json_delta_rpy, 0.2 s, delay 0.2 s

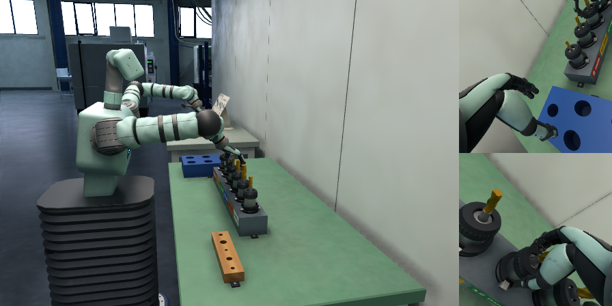R 529 14 138, 0 0 -100, 100 -7 0, 43, tips 6 10 104, 21 65 105, 6 66 106. L 460 405 246, 0 0 -100, -89 46 0, 62, tips 13 -2 105, 20 -77 106, 6 -77 106. Camera 239 -1313 576, 19 95 -26, 98 -20 1

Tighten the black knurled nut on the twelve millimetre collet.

{"right": {"position": {"x": -0.1, "y": -1.1, "z": 19.8}, "rotation": {"roll": 0.0, "pitch": 0.0, "yaw": 0.4}, "grip": 0.64, "thumb": {"thumb_x": 0.9, "thumb_y": -4.3, "thumb_z": -0.1}, "index": {"index_x": 0.1, "index_y": 3.9, "index_z": 0.0}, "middle": {"middle_x": 0.2, "middle_y": 3.5, "middle_z": 0.1}}, "left": {"position": {"x": 13.2, "y": -37.5, "z": -5.2}, "rotation": {"roll": 0.0, "pitch": 0.2, "yaw": 3.2}, "thumb": {"thumb_x": 0.1, "thumb_y": 1.3, "thumb_z": 0.0}}}
